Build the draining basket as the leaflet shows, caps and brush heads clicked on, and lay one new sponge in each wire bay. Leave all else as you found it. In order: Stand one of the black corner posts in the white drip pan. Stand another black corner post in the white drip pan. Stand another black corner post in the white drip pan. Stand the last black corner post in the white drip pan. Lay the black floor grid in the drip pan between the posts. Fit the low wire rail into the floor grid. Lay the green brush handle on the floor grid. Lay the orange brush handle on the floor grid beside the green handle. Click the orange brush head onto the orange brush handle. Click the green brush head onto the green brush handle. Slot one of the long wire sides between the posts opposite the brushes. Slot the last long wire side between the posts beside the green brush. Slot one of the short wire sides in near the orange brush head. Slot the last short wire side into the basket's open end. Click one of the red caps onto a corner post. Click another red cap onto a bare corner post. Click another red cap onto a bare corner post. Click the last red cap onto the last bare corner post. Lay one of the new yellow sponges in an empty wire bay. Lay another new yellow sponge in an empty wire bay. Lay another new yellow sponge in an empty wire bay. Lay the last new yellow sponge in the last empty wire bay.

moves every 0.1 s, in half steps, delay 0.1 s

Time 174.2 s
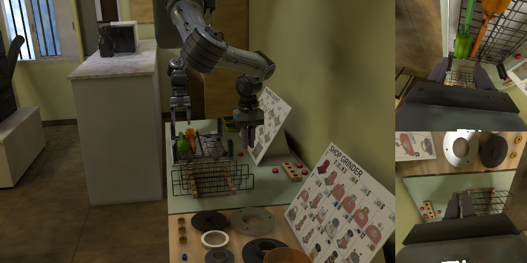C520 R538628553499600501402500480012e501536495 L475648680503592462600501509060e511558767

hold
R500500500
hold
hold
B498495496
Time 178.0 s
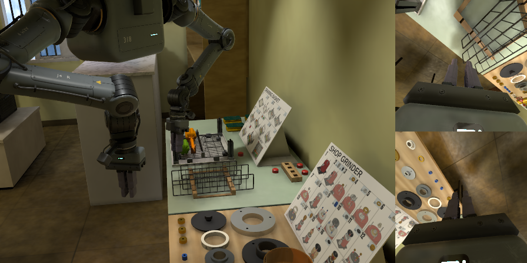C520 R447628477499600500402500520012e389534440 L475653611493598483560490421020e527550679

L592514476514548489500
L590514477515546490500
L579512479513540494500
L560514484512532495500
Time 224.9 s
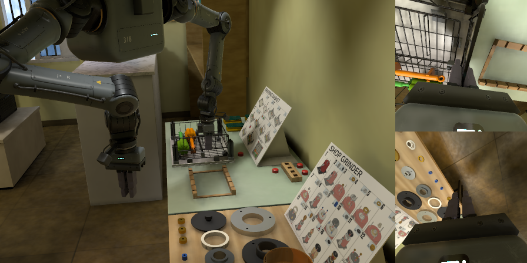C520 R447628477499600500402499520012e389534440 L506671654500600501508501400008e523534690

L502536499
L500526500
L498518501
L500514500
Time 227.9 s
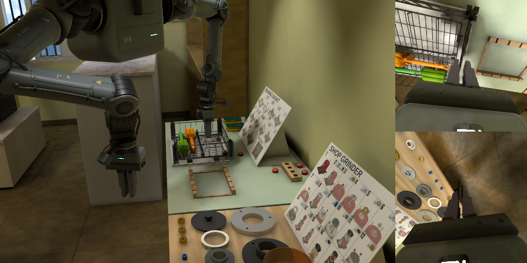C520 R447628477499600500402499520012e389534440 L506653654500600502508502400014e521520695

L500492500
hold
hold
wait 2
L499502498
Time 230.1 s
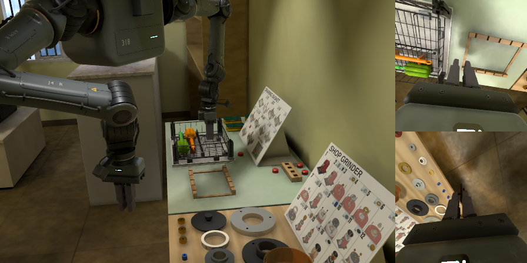C520 R449628460499600500402499520012e391534422 L507650636499600502508502400014e522517678

L530500527500512500500
L548500546500518500500
L562500560498524501500
L570498566497528500500
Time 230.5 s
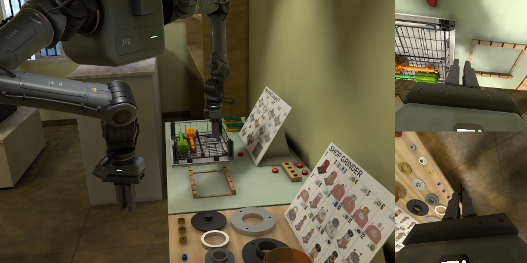C520 R449628460499600500402499520012e391534422 L515650644499600502497502400021e521514679

L573498570499530498500
L574500571500530500500
L574502571498530501500
L574510568497530500500
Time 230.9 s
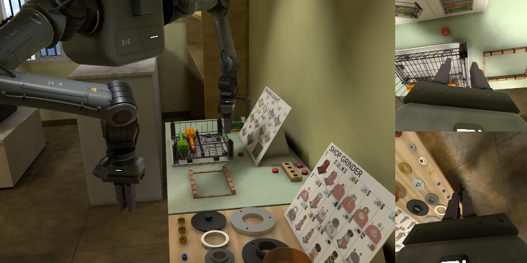C520 R449628459499600500402499520012e391534422 L531650659500600501475501403046e520509680

L566522565499528498500
L546552543500518500500
L523580522500508500500
L507580505500504500500
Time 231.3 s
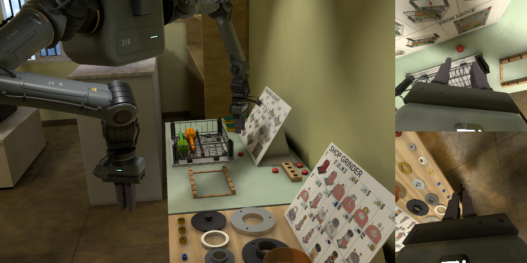C520 R449628460499600500402499520012e391534422 L544659671500600500458500409046e522514678

L500564500
L501544502
L500532500
L500528500
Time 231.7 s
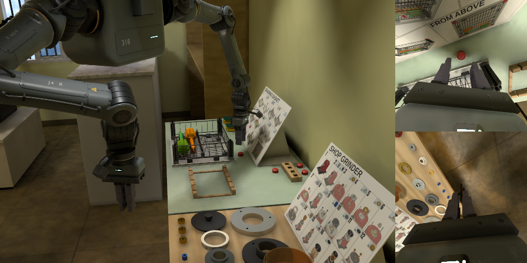C520 R449628459499600500402499520012e391534422 L544672672499600500457499410046e525528674

L500524500
L500514500
hold
hold
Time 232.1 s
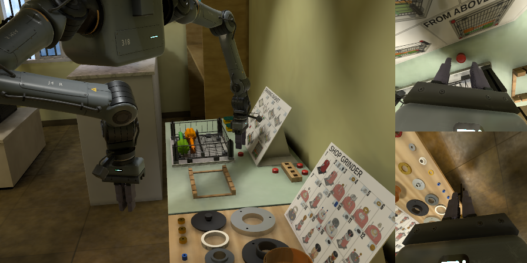C520 R449628460499600500402499520012e391534422 L544676672500600500457500410046e525533672

L499500498
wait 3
L500516500
L500530500
L497538497
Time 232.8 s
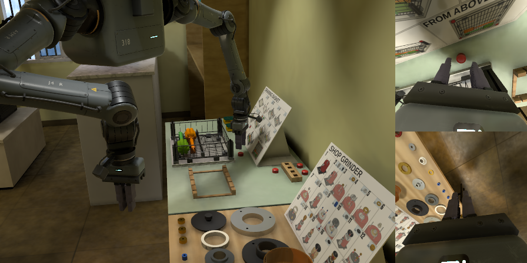C520 R449628460499600500402499520012e391534422 L545677672500600500457500410046e525534672

L499540498
L500534500502500499500e505532481
L500524500
L503512500
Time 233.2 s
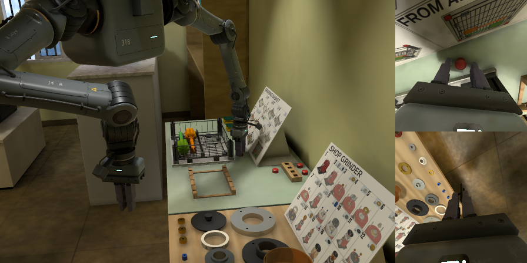C520 R449628459499600500402499520012e391534422 L544686671500600500457500410046e526542668

L498504501
hold
L500500500500500500460
L500500500500500500460
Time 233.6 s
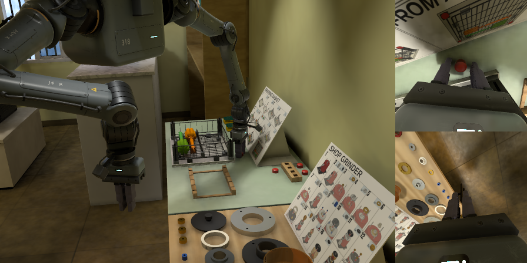C520 R449628460499600500402499520012e391534422 L544687671500600500457500410046e526544667

L500500500500500500460
hold
L500500500500500500460
L500500500500500500471
hold
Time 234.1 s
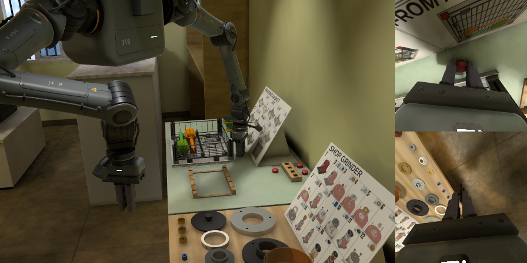C520 R449628460499600500402499520012e391534422 L544687671500600500457500410026e526544667

hold
L500482500
L500462500
L503440503
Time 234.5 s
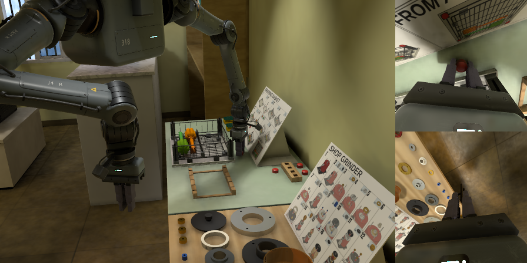C520 R449628459499600500402499520012e391534422 L544684671500600501457501410026e526542668

L501422502
L500406500
L497400500
L489402509498504501500
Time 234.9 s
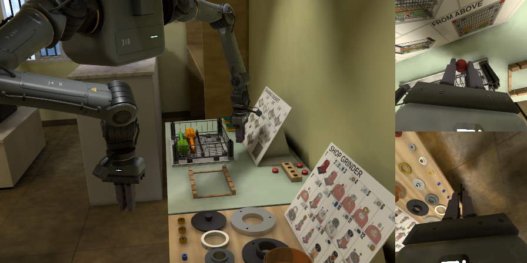C520 R449628460499600500402499520012e391534422 L544666671500600501457501410026e525526675

L474410519498508501500
L450432536500516500500
L430458550500524500500
L419482559498528501500
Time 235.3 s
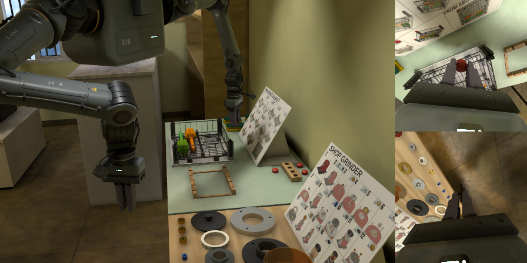C520 R449628460500600500402499520012e391534422 L536648677500600501449501414026e519507680

L419496562498530501500
L417500563500530500500
L416500562500530500500e491502505
L416500562500530500500e495514504
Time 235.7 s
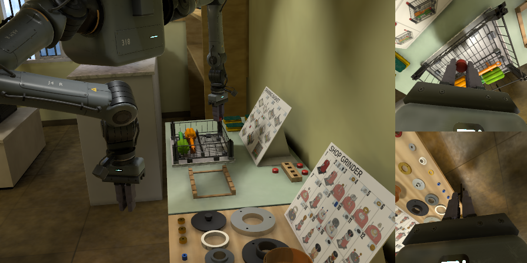C520 R449628459499600500402499520012e391534422 L518647691500600500431500428026e518502680

L417502560500530500500e501524502
L416500562500530500500
L419500562500528500500
L416500564500528500500
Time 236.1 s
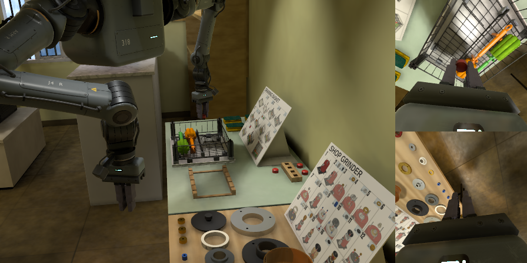C520 R449628459499600500402499520012e391534422 L499647705500600500416500446026e517507681

L416500562500530500500
L417500560500530500500e484572503
L419502562500530500500e467572507
L411500565502530499500e451576509
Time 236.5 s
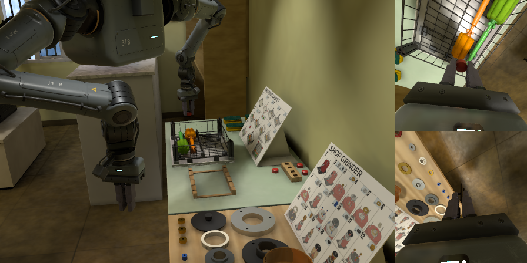C520 R449628459499600500402499520012e391534422 L481647718499600500406499466026e516520681

L415500560502528499500e439570511
L431502549500524500500e436554511
L446504542500520500500
L465512526500512500500
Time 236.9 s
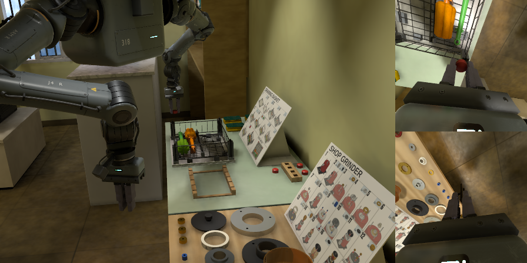C520 R449628459499600500402499520012e391534422 L464647731500600500401500486026e504535683

L482518512500506500500
L495522504
L500522503
L501514502
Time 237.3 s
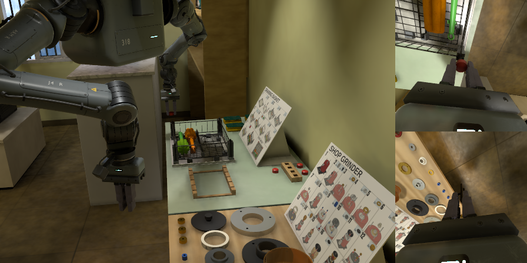C520 R449628460499600500402499520012e391534422 L460652733500600499400500491026e496541683

hold
hold
hold
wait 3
L500510500
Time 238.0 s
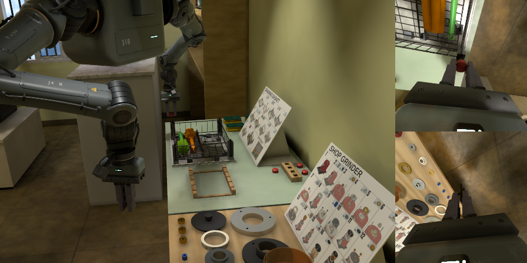C520 R449628460499600500402499520012e391534422 L460653733500600500400500491026e495542683

L501522502
L500526500
L500522500
L503518500
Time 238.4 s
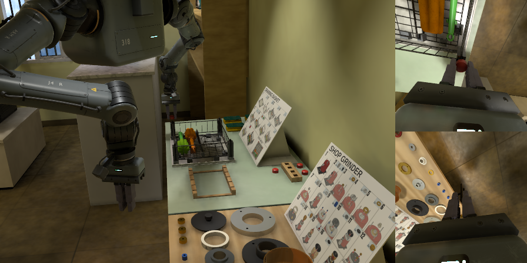C520 R449628459499600500402499520012e391534422 L460657733500600499400500491026e492544683

L501514502
L500514500
L500512500
hold
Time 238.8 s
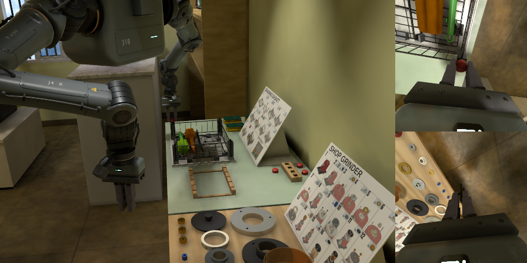C520 R449628460499600500402499520012e391534422 L461660734500600499400500491026e490547682

L500502500
hold
hold
L499506498
L499512498
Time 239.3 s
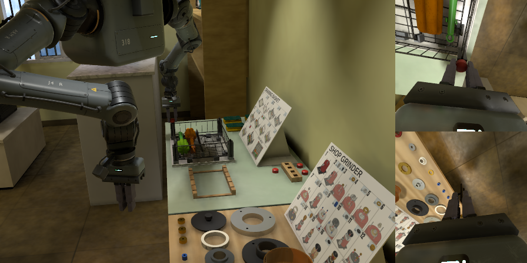C520 R449628460499600500402499520012e391534422 L461661734500600500400500491026e489547682

L500514497
L501520494
L501520494
hold
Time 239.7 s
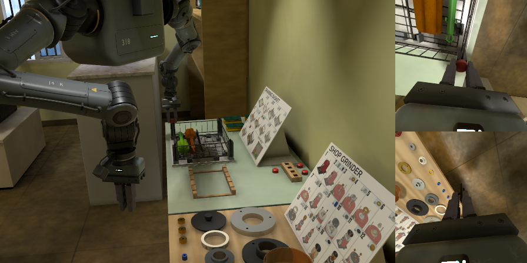C520 R449628460499600500402499520012e391534422 L460662734500600499400500491026e488548682

hold
L500510497
L500502500500500500514
L500500500
hold
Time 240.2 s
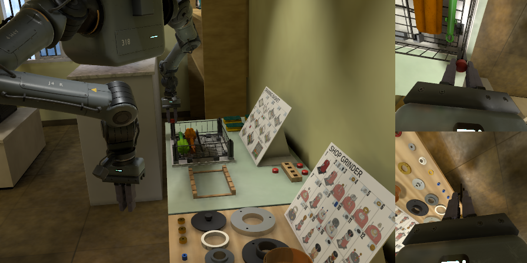C520 R449628460499600500402499520012e391534422 L460662734500600499400500491026e488548682

hold
hold
hold
L500496500
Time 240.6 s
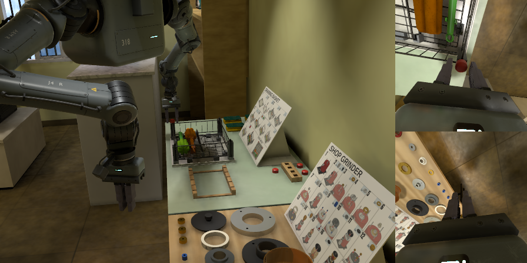C520 R449628459499600500402499520012e391534422 L460662734500600499400500491040e488548682

L500482500
L502468499500498500506
L500468490500486500500
L498476476500470500500
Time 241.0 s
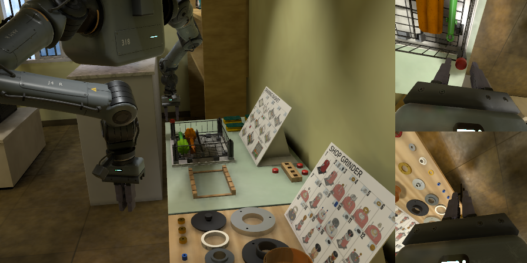C520 R449628460499600500402499520012e391534422 L461657734500600500401500489046e493544683

L498488460500452500500
L499498452500440500500
L496500449500436500500
L496500449498436501500
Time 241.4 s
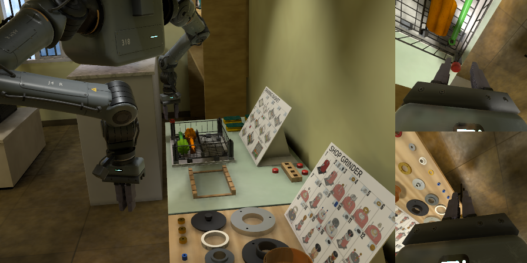C520 R449628460499600500402500520012e391534422 L460655726500600500409500458046e499539683

L496500449498436501500
L496500449500434500500
L501500450501434502500
L505500452500436503500
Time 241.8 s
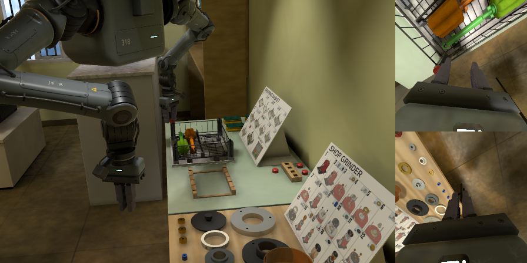C520 R449628460499600500402499520012e391534422 L459655714500600500442500419046e504534683

L517502458500436500500
L526502463500436500500
L533500465500436500500
L539498468500436500500
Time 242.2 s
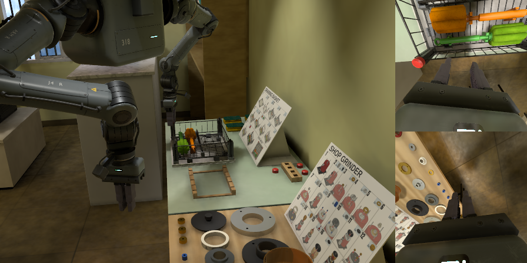C520 R449628459499600500402499520012e391534422 L463655705499600500488500401046e508530683

L539500468500436500500
L540500467500434500500
L540500467500434500500
L540500467498436501500
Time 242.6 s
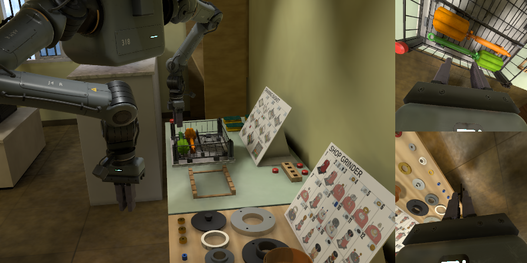C520 R449628460499600500402499520012e391534422 L471655697500600500537500407046e513524682

L539500468498436501500
L541500468500434500500
L540500467500434500500
L540500467500434500500
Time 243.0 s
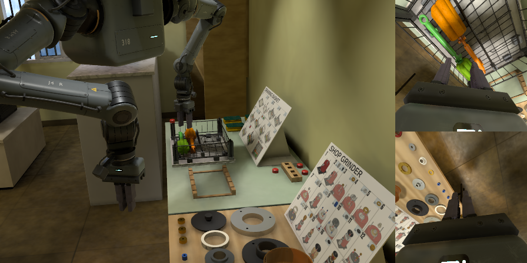C520 R449628460499600500402499520012e391534422 L481655689500600499582500442046e517518681

L539500468501436502500
L539500468501436502500
L540500467500434500500
L540500467500434500500
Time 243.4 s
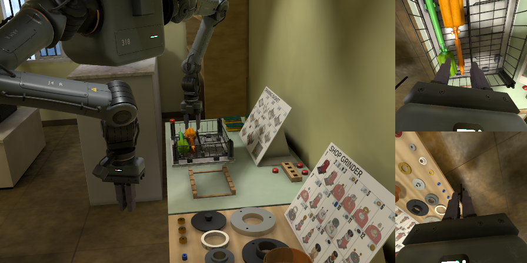C520 R449628459499600500402499520012e391534422 L490655682500600500599500489046e520515680

L539502468500434500500
L538500471500440500500
L523500484500464500500
L508500494500488500500
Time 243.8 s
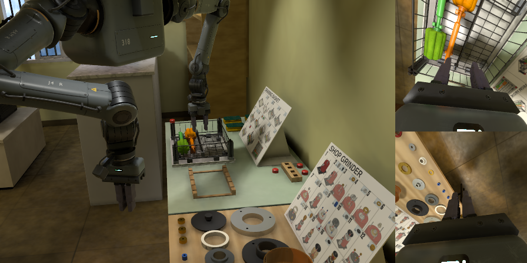C520 R449628459499600500402499520012e391534422 L498655676500600500595500531046e521513679

hold
hold
L517500486500472500500
L534500472500444500500
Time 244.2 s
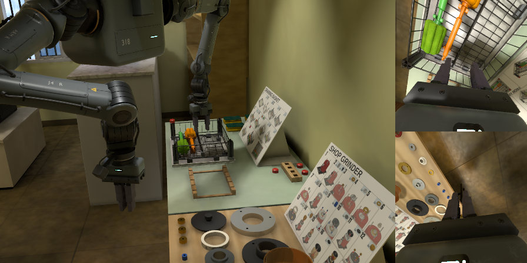C520 R449628459499600500402499520012e391534422 L499655675500600500593500536046e521512679

L542500466500436500500
L541500468500434500500
L541500468500434500500
L540500467500434500500
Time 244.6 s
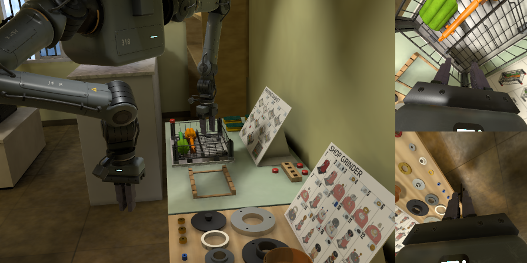C520 R449628459499600500402499520012e391534422 L507655668500600500567500574046e522511678

L540500467500434500500
L542500466500436500500
L554500455500438500500
L568500444500444500500
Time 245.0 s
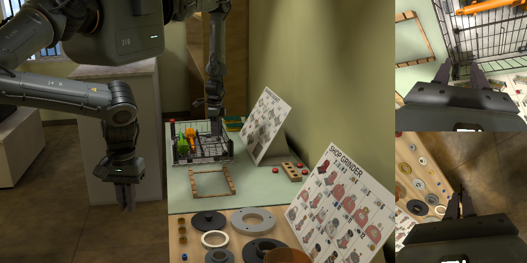C520 R449628460499600500402499520012e391534422 L516655661500600500523500597046e522511678

L578500438500462500500
L583500434500480500500
L582500433500492500500
L583500431
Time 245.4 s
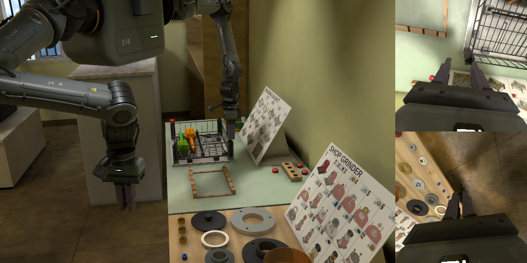C520 R449628460499600500402499520012e391534422 L533655647500600500493500600046e523516677

L583500431
L583500431e522552474
L583500431e526556466
L586500432
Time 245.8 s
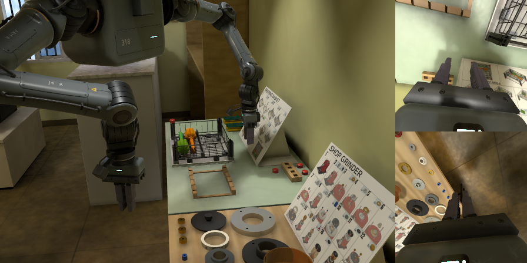C520 R449628460499600500402499520012e391534422 L551655632500600500492500600046e527527673

L582502433
L580506437
L567532468
L547558503
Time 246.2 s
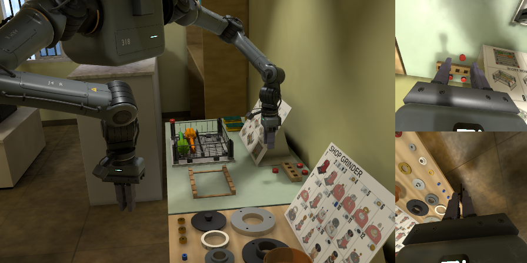C520 R449628459499600500402500520012e391534422 L572656616500600500492500600046e534543660

L520566528
L504560536
L499546527
L497536513
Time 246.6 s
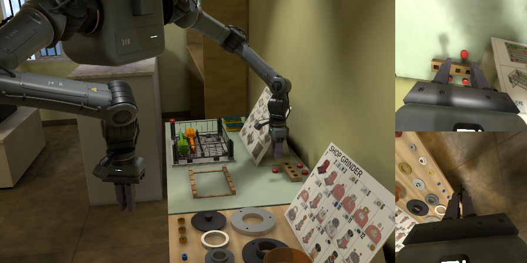C520 R449628459499600500402499520012e391534422 L577668621500600500492500600046e534549656

L500530503
L498526501
L501514502
L500504500
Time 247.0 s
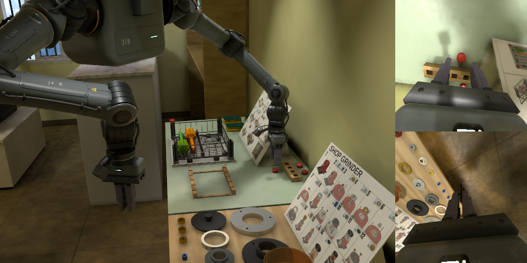C520 R449628459499600500402499520012e391534422 L576675622500600500492500600046e533553653

hold
hold
hold
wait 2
L501514502
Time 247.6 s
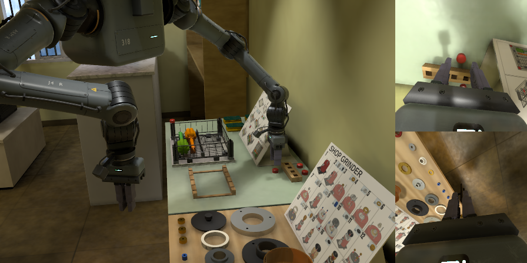C520 R449628460499600500402499520012e391534422 L576676622500600500492500600046e533554653

L501530502
L502540499
L502540499500498500500
L500534500
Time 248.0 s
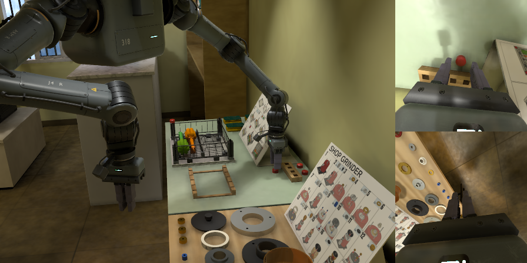C520 R449628459499600500402499520012e391534422 L576682623500600500492500600046e533557649

L500524500500500500500e503512482
L500512500e505502491
hold
hold
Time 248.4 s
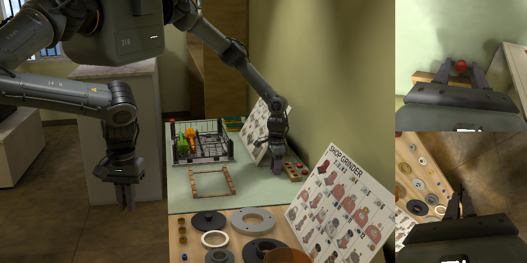C520 R449628459499600500402499520012e391534422 L576687622500600500491500600046e533561645

L500500500500500500460
L500500500500500500460
L500500500500500500460
L500500500500500500460
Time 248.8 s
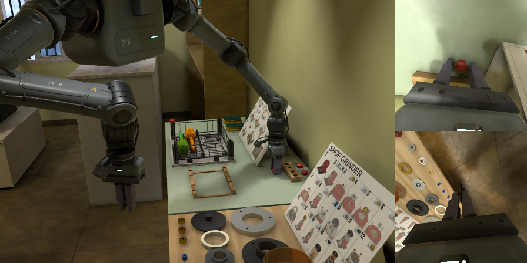C520 R449628459499600500402499520012e391534422 L576687623500600500491500600034e533561645

hold
hold
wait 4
L500482500
L501458494
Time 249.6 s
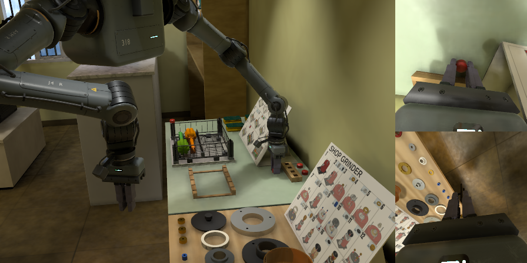C520 R449628459499600500402499520012e391534422 L576687622500600500491500600026e533561645

L503434487
L502418477
L501404470
L500398472
